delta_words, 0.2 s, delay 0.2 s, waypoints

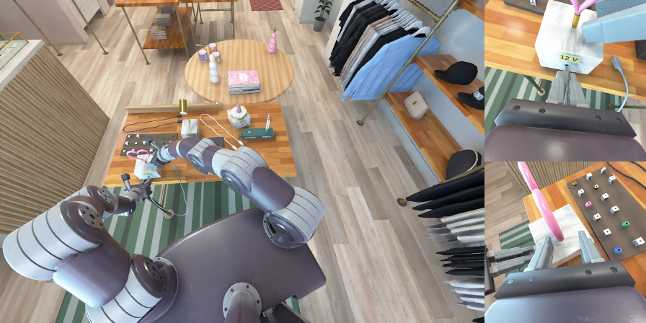R -448 782 478, -74 65 17, 22 0 97, 51. L -470 833 381, -10 65 75, 99 0 13, 12. Base. Camera 1666, 0 86 51, 100 0 0

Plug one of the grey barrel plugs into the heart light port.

R right 2 down 16 tipright 1 L right 2 up 2 near 4 tipaway 1 cw 1 close 11 B500499500
